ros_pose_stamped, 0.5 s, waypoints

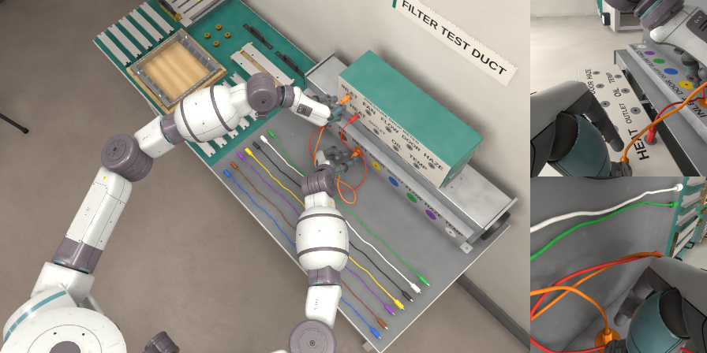R 1073 65 67, 88 -19 -44, 1 92 -39, 10, tips 21 36 153, 23 80 155, 9 54 93. L 1096 145 280, 86 -1 -52, 0 100 -1, 7, tips 21 -39 153, 24 -76 154, 9 -56 78. Base. Camera 546 -370 1479, 18 37 -91, 75 -65 -12
right_pose: {position: {x: 1.0727, y: 0.0648, z: 0.0672}, orientation: {x: -0.097, y: 0.843, z: -0.173, w: 0.500}}
right_gripper: {position: 0.0102}
right_thumb: {thumb_x: 0.0214, thumb_y: 0.0364, thumb_z: 0.1535}
right_index: {index_x: 0.0231, index_y: 0.0796, index_z: 0.1551}
right_middle: {middle_x: 0.0089, middle_y: 0.0544, middle_z: 0.0931}
left_pose: {position: {x: 1.0963, y: 0.1453, z: 0.2795}, orientation: {x: 0.000, y: 0.871, z: -0.004, w: 0.492}}
left_gripper: {position: 0.0069}
left_thumb: {thumb_x: 0.0213, thumb_y: -0.0386, thumb_z: 0.1529}
left_index: {index_x: 0.0238, index_y: -0.0760, index_z: 0.1540}
left_middle: {middle_x: 0.0089, middle_y: -0.0556, middle_z: 0.0785}
base: {forward: 0.0000, left: 0.0000, turn_left: 0.000}

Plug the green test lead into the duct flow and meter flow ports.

right_pose: {position: {x: 0.9776, y: 0.0650, z: 0.1256}, orientation: {x: -0.101, y: 0.843, z: -0.170, w: 0.500}}
right_gripper: {position: 0.0098}
right_thumb: {thumb_x: 0.0216, thumb_y: 0.0358, thumb_z: 0.1531}
right_index: {index_x: 0.0235, index_y: 0.0799, index_z: 0.1552}
right_middle: {middle_x: 0.0089, middle_y: 0.0545, middle_z: 0.0932}
left_pose: {position: {x: 1.0034, y: 0.1537, z: 0.2822}, orientation: {x: -0.051, y: 0.868, z: 0.027, w: 0.494}}
left_gripper: {position: 0.0099}
left_thumb: {thumb_x: 0.0217, thumb_y: -0.0369, thumb_z: 0.1529}
left_index: {index_x: 0.0232, index_y: -0.0785, index_z: 0.1545}
left_middle: {middle_x: 0.0089, middle_y: -0.0547, middle_z: 0.0899}
base: {forward: 0.0006, left: 0.0000, turn_left: 0.000}
